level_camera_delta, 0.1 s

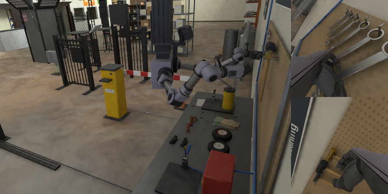R 531 344 1144, 60 -9 79, 80 7 -60, 31, tips 15 24 124, 22 69 125, 5 69 125, -13 69 121, -33 71 109. L 1016 463 1770, 76 6 -65, -62 -21 -75, 18, tips 16 -24 108, 23 -69 110, 5 -43 74, -11 -40 66, -27 -38 59. Base. Camera 1196, -2 42 91, 100 5 0

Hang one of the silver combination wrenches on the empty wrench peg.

R500500500500500500501t500500500i500500500m500500500r500500500l500500500 L496500501t500500500i500500500m500500500r500500500l500500500
